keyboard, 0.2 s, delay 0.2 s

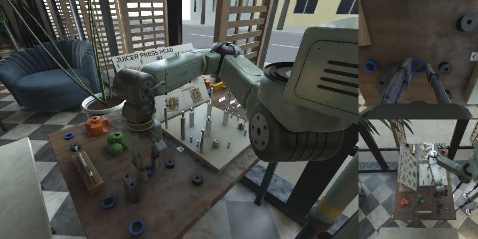R -94 387 347, 0 100 0, 75 0 66, 31. Base. Camera 422, -1 54 84, 100 1 0

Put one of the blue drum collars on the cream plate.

> r1 x9
